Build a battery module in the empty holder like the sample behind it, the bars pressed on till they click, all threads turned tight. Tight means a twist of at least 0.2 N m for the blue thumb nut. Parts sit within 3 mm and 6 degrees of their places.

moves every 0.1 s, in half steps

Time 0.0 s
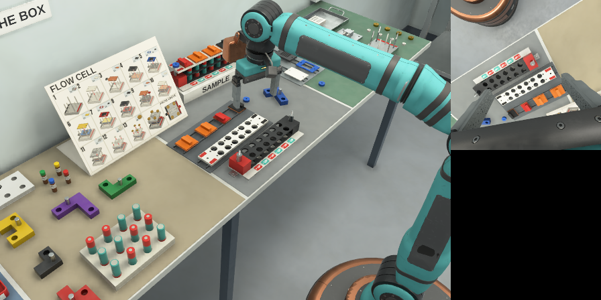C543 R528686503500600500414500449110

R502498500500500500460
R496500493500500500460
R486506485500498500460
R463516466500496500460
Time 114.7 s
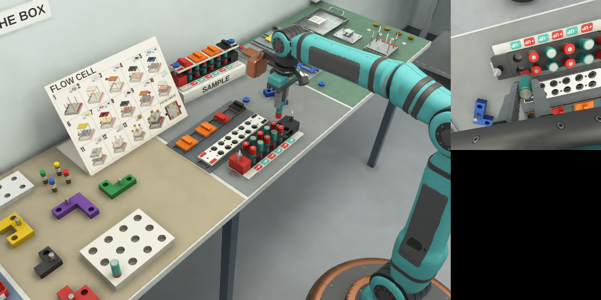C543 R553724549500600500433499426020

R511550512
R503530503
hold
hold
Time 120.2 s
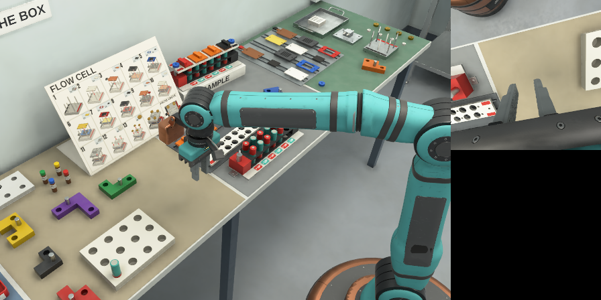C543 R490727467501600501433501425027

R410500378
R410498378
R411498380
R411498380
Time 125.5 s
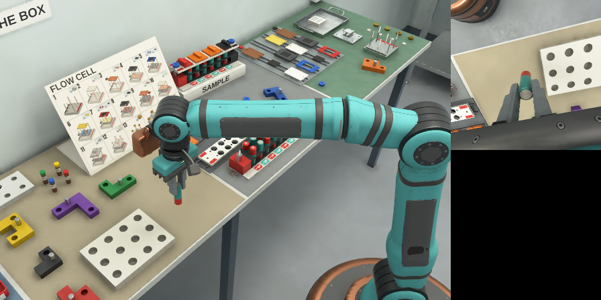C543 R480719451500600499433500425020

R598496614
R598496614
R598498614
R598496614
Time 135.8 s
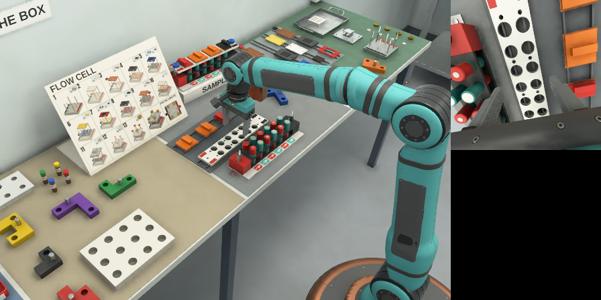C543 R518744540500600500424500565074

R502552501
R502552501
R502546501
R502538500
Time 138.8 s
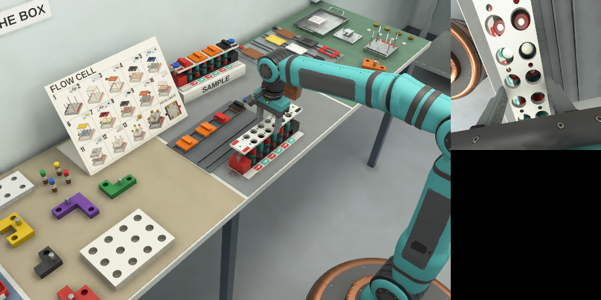C543 R543735532500600500426500567058

hold
R501502498
R502506500
R502510500
R502512500
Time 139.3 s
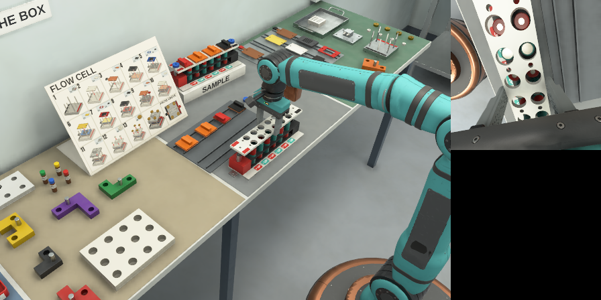C543 R544736532500600500426500567058

R501516498
R501520498
R500522500
R500518500
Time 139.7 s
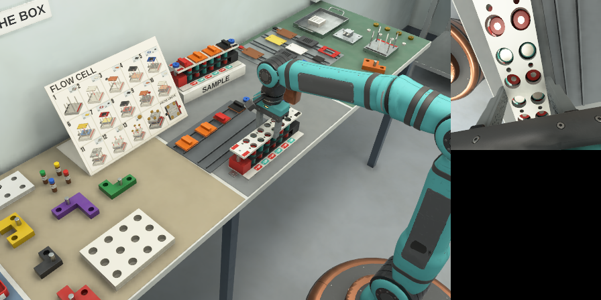C543 R543740532500600500426500567058

hold
hold
hold
hold
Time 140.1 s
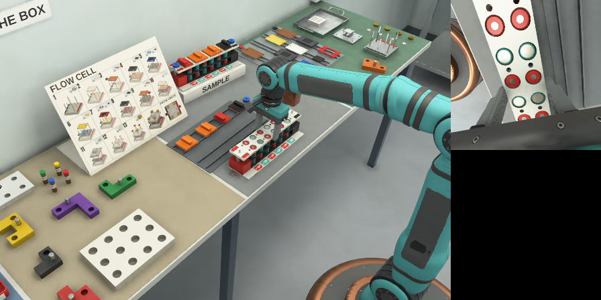C543 R543741532500600500426500567058

R501498498500500500515
hold
hold
R502498500
R502484500
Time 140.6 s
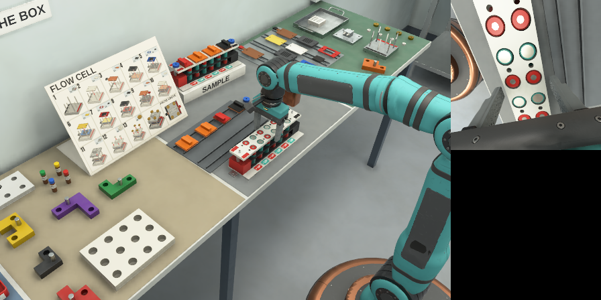C543 R543741532500600500426500567073

R502460500
R512436514
R528422540
R545430567500496500500
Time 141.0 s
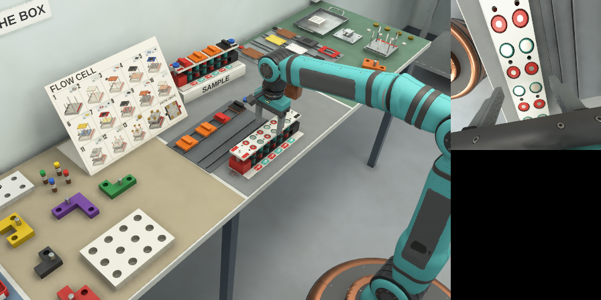C543 R544735533500600500426500567073

R555450583500490500500
R555472579500478500500
R545486565502466500500
R543494559502456500500
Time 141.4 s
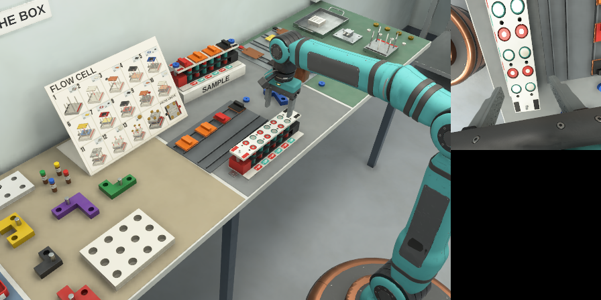C543 R553727547500600499419500559073

R548496571502452500500
R559498588500450500500
R569498606500450500500
R578498617500450500500
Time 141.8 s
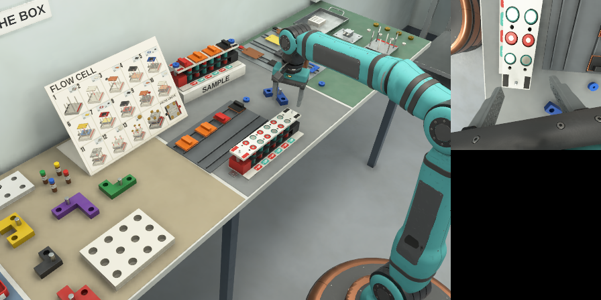C543 R562727560500600499406500535073

R582498622502452500500
R584498625502452500500
R584498625502452500500
R584498625502450500500
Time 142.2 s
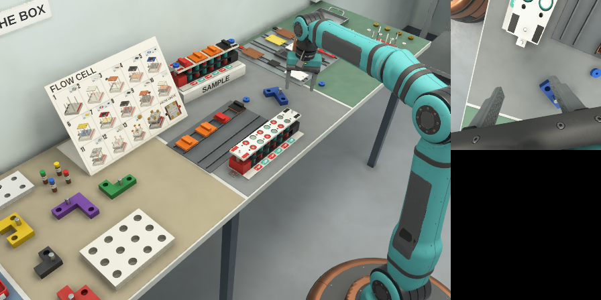C543 R573727578500600499401500511073

R582498624502450500500
R582498624502450500500
R582498624500452500500
R578498615500452500500
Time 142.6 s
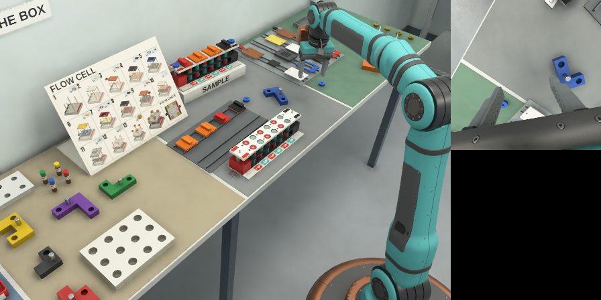C543 R587727598500600500401500483073

R568500601502450500500
R558502585502452500500
R552504576502454500500
R549520574500464500500
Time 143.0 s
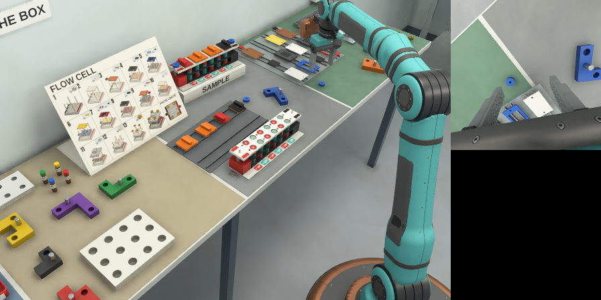C543 R599727616499600500411499454073

R550544578
R543568566500490500500
R529584542
R512574516
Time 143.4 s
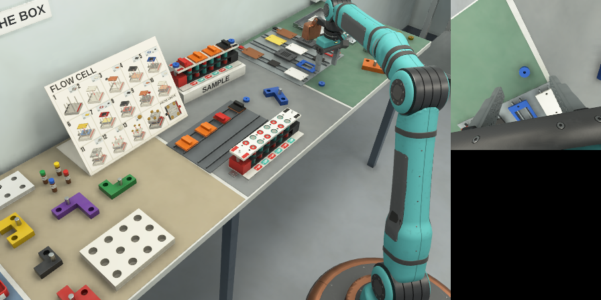C543 R606737628499600499416499446073

R502554501
R500528498
hold
R500502498502500500500
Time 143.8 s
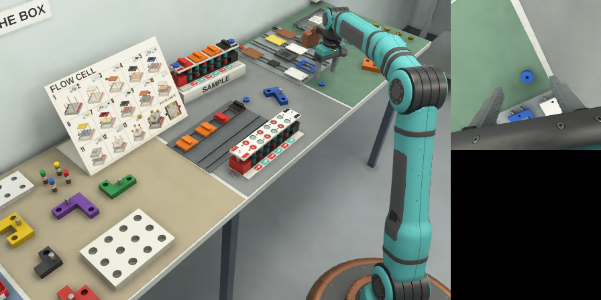C543 R607744628499600499416499446073

hold
hold
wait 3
R497496497
hold
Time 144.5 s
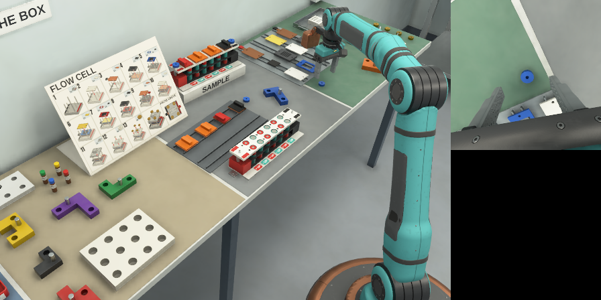C543 R607744628500600500416500445073

R497496497
R497496497
hold
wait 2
R500510498500504500466
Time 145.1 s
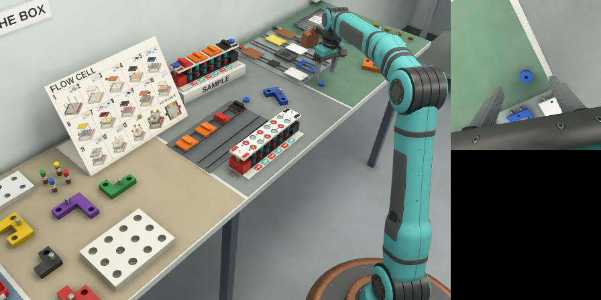C543 R606744628500600500416500445073

R498526499500508500500
R498548499500510500500
R497560497500510500500
R497556497
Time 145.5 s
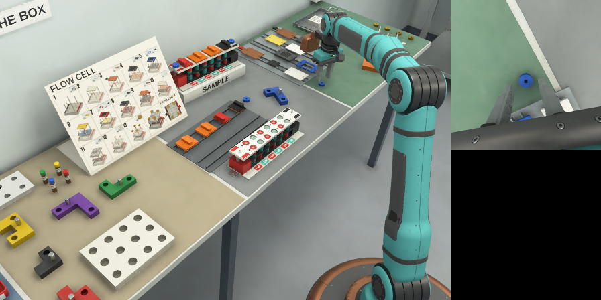C543 R606751628500600500414500449039

R499542496
R500524498
R500510498
hold
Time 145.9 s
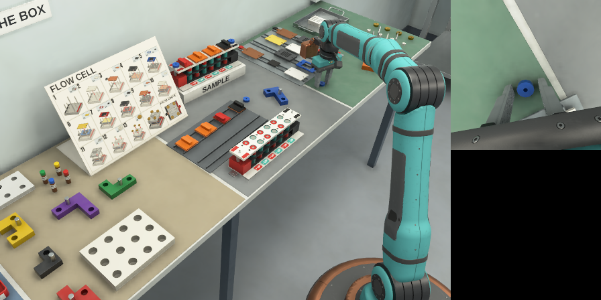C543 R606757628500600500413500451039

hold
hold
R500498498500500500474
hold
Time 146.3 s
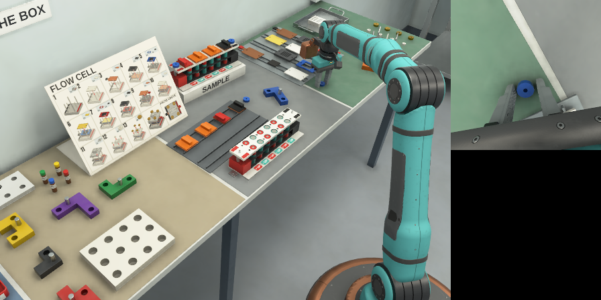C543 R606757628500600500413499451024

hold
hold
R500494498
R500476498
R499450496
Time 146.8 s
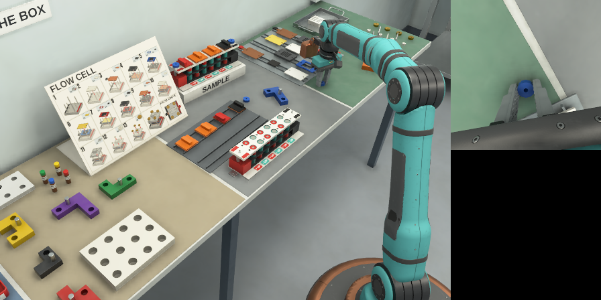C543 R606755628500600500413499451024

R496416493
R495388487
R485376471
R476376454
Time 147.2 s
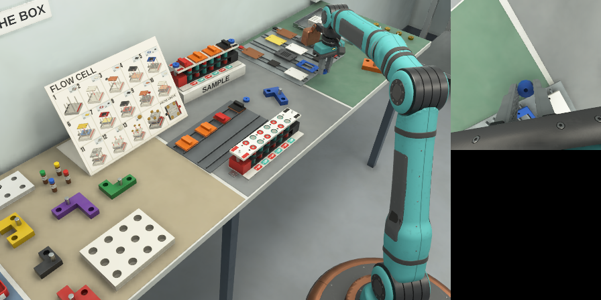C543 R604739626499600500413499451024

R467400440500494500500
R465428432500484500500
R465458434500472500500
R465478434500462500500
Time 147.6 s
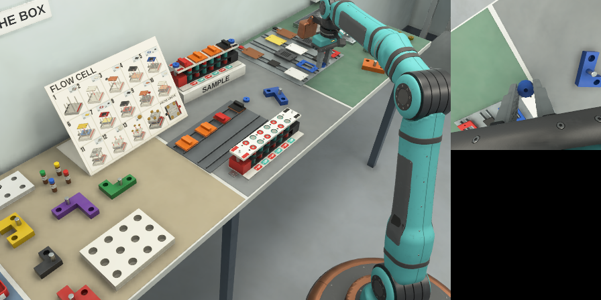C543 R599728617500600500417500445024

R458490422500456500500
R447494402500454500500
R436496384500454500500
R433496377500454500500
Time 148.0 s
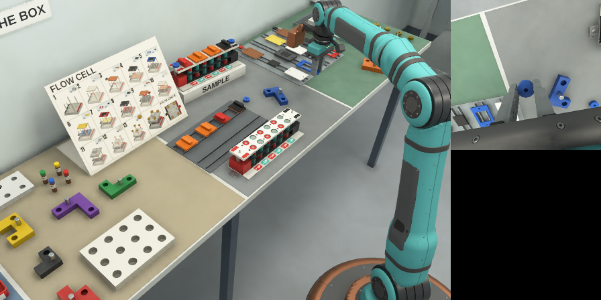C543 R592727603500600500433500426024

R432498375500454500500
R432498375498454500500
R434498374498454500500
R438496381498454500500
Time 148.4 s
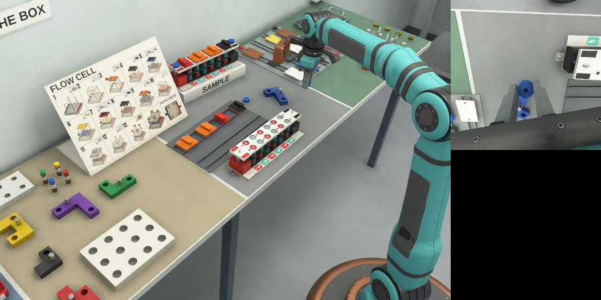C543 R579727580501600500458500409024

R449498403500454500500
R459500426500456502500
R462504431500462502500
R461510427498472500500
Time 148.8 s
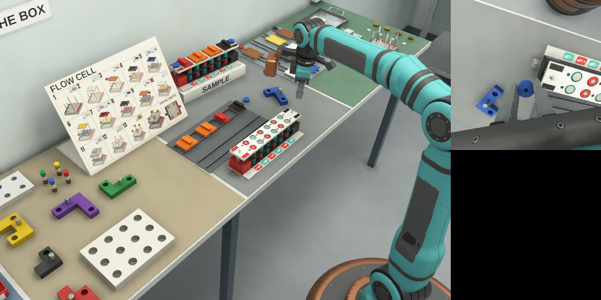C543 R572728568500600501481501402024

R461520427498484500500
R468532436
R479532458
R488524476
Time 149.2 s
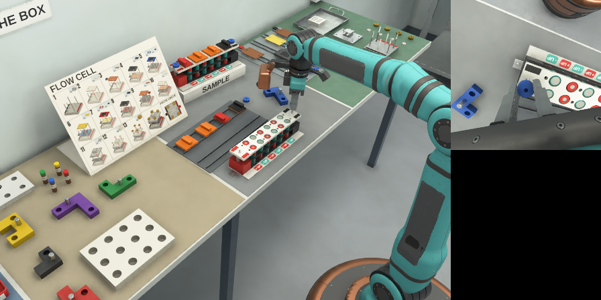C543 R566732558500600500485500401024

R496512491
hold
R502500500
hold
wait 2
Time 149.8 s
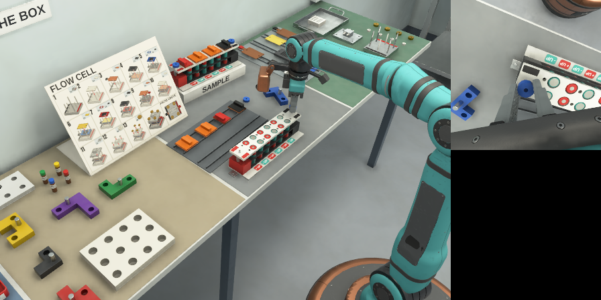C543 R566734558500600500485500401024

hold
R502498500
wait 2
R502502500
R501506498
R501510498
R501512498
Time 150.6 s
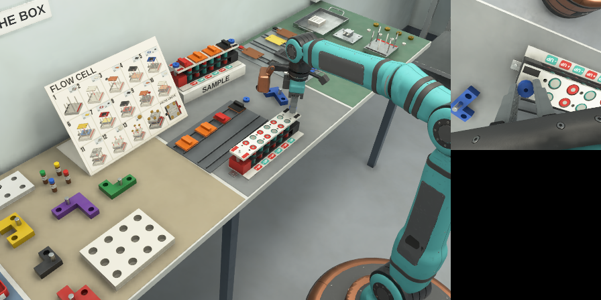C543 R566735558500600500485500401024

R502512500
R500510500
R500506500
R501502498
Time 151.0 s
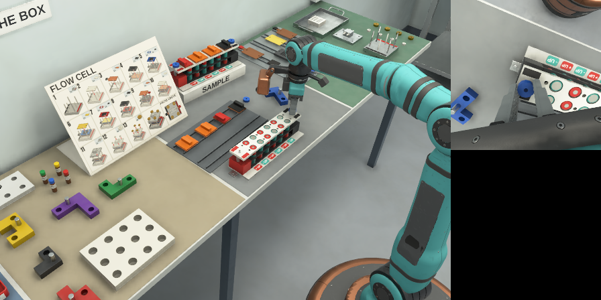C543 R566737558500600499485499401024

hold
hold
R502500500502542500500
R502500500502584500500
R502500500502620500500
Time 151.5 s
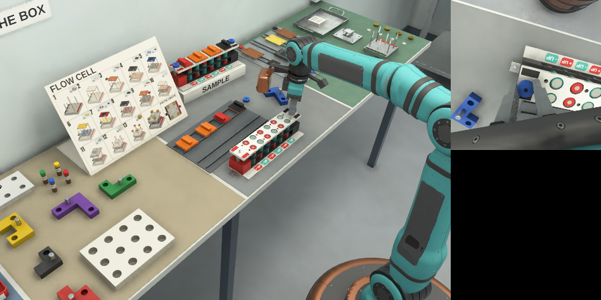C543 R566737558500600500468500405023

R502500500500632500500
R502500500500638500500
R502500500502634500500
R502500500502610500500
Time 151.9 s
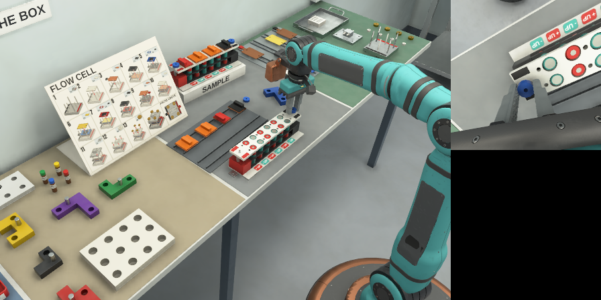C543 R566737558500600500412499452023

R502500500502582500500
R501500498500560500500
R501500498500550500500
R501500498500548500500
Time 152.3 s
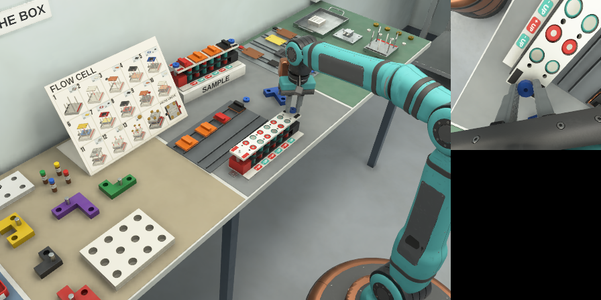C543 R566737558500600500400500491023

R501500498500552500500
R501500498500574500500
R501500498500602500500
R501500498500624500500
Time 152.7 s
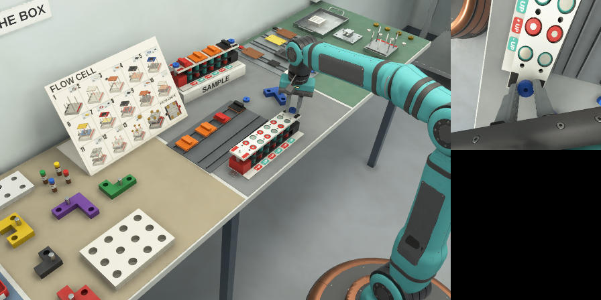C543 R566737558500600500402499521023

R501500498500634500500
R501500498498636500500
R500500498498638500500
R500500498498638500500
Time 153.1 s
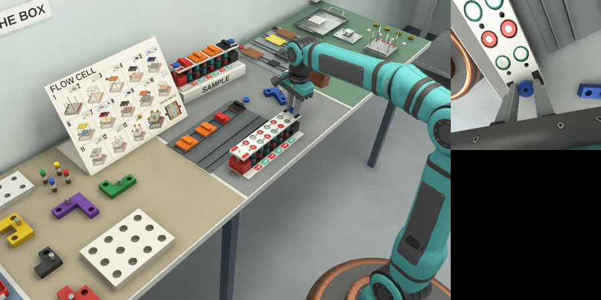C543 R566737558500600500450499586023

R500500498500634500500
R500500498500610500500
R500500500500582500500
R500500500498560500500
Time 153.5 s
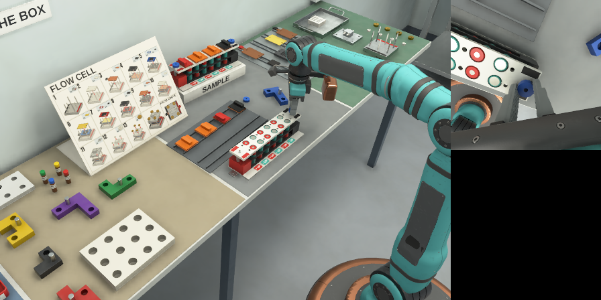C543 R566737558500600500512500599023

R500500500500550500500
R500500500500548500500
R500500498500548500500
R500500498500556500500
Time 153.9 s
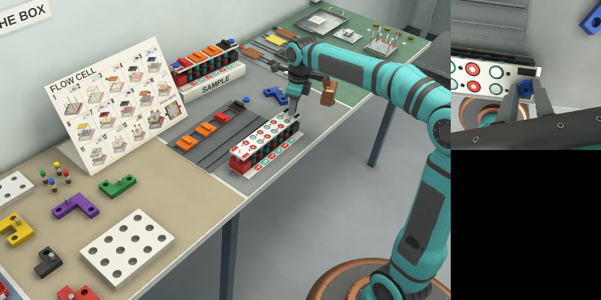C543 R566737558500600500539500592023

R500500500500562500500
R500500500500556500500
R500500500500544500500
hold
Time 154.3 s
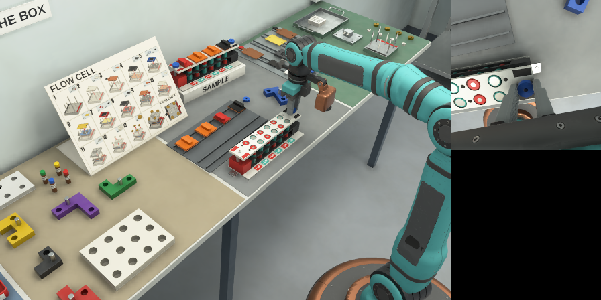C543 R566737558500600500565499576023

hold
hold
R500500500500502502500
hold
hold
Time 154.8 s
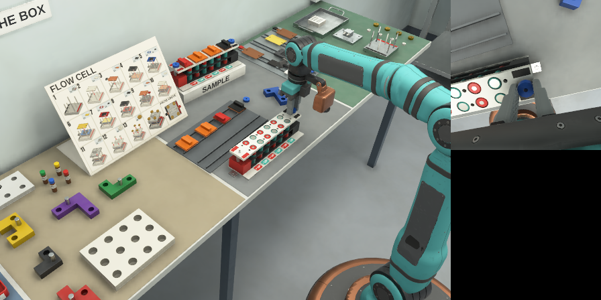C543 R566737558500600500569500573023

hold
R501498498500500500500
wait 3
R500500500500496500510
R500500500500488500500
R500500500500468500500
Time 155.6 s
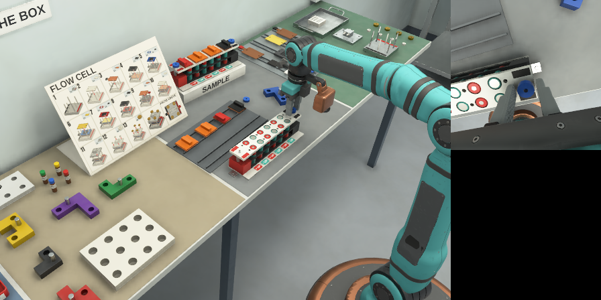C543 R566737558500600500567500574033

R501498498500444500500
R501498498500412500500
R501498498500386500500
R502498500500368500500
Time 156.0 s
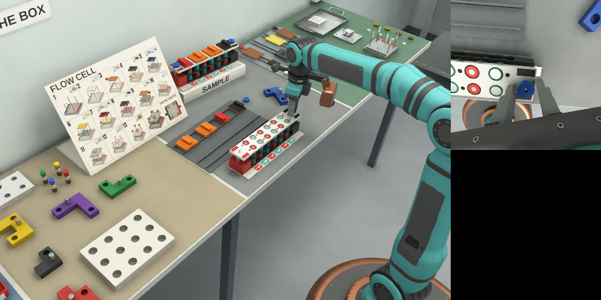C543 R566737558500600500531500595033

R502498500500362500500
R501496498500360500500
R500498498500358500500
R500498498500358500500
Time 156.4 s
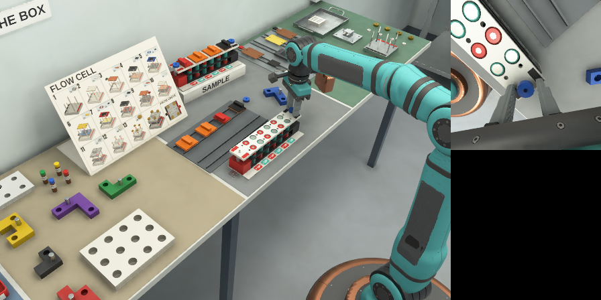C543 R566737558500600500455500589033

R500498498500358500500
R501498498500358502500
R501496498500358502500
R501496498500358502500
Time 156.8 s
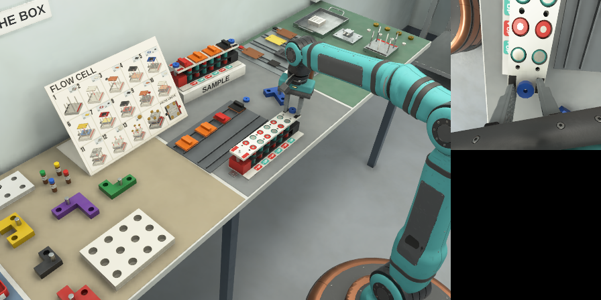C543 R566737558500600500405500530033

R502498500500358500500
R502498500500358500500
R502498500500358500500
R501498498500358502500
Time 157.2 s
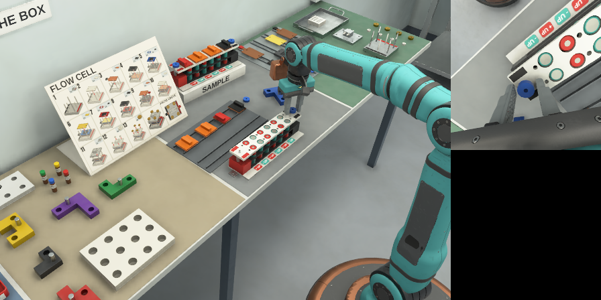C543 R566737558501600500412500452033

R501498498500358502500
R501498498500360502500
R502498500500360500500
R502498500500358500500
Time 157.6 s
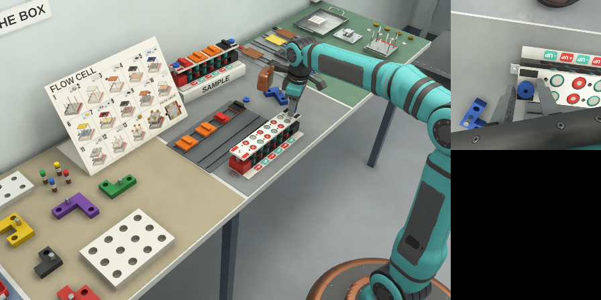C543 R566737558500600500473500404033

R500498500500358500500
R500498498500358500500
R500496498500358500500
R501496498500358500500
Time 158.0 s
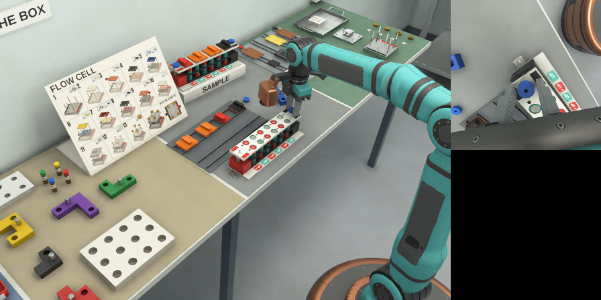C543 R566737558500600500541500409033

R502498500500358500500
R502498500500358500500
R502498500500362500500
R501498498500378498500
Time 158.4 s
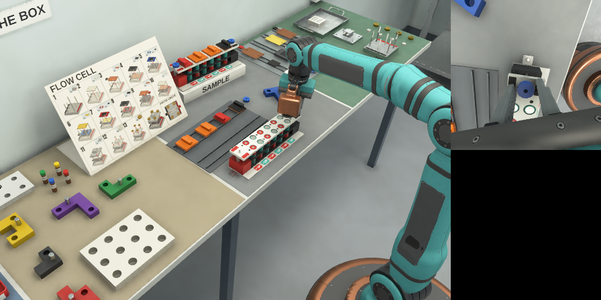C543 R566737558500600500594501466033

R501498498500400498500
R500498498500428498500
R500498498500452500500
R500498498500474500500
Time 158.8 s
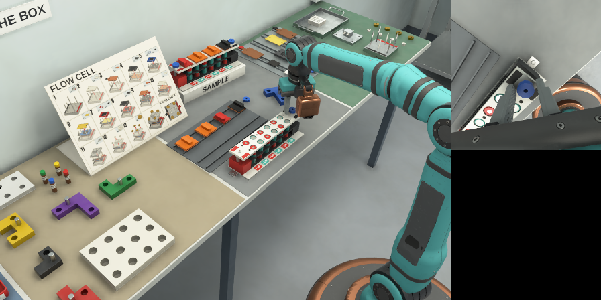C543 R566737558500600500597500523033

hold
hold
hold
hold
R502496500500504500485
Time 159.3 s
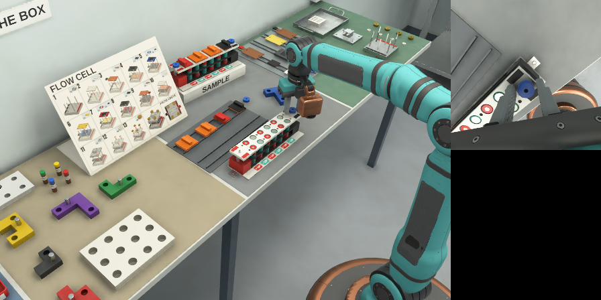C543 R566737558500600500596500528033

R502496500500512500500
R502498500500532500500
R501498498500556500500
R501498498500590500500
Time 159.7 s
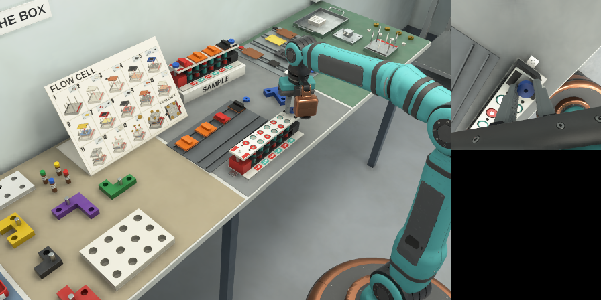C543 R566737558500600500600500509025

R501498498500616500492
R501498498500632500500
R501498498500638500500
R501498498500640500500
